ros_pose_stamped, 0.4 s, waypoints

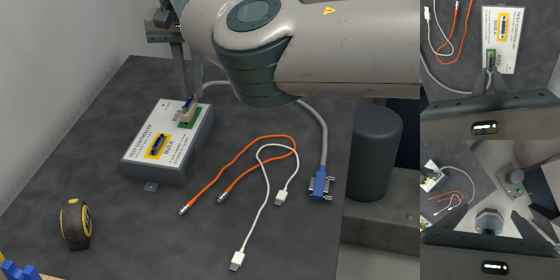R 672 88 388, 0 0 -100, 0 -100 0, 128. L 753 442 99, 0 0 -100, 57 82 0, 18. Camera 47 727 622, 69 -31 -65, -47 -88 -8
right_pose: {position: {x: 0.6723, y: 0.0876, z: 0.3875}, orientation: {x: 1.000, y: 0.000, z: -0.001, w: 0.001}}
right_gripper: {position: 0.1280}
left_pose: {position: {x: 0.7534, y: 0.4415, z: 0.0991}, orientation: {x: 0.298, y: 0.954, z: -0.002, w: 0.000}}
left_gripper: {position: 0.0177}

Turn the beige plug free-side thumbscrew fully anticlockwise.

right_pose: {position: {x: 0.6724, y: 0.0877, z: 0.3875}, orientation: {x: 1.000, y: 0.000, z: -0.001, w: 0.001}}
left_pose: {position: {x: 0.7526, y: 0.4432, z: 0.1066}, orientation: {x: 0.570, y: 0.821, z: -0.001, w: 0.000}}
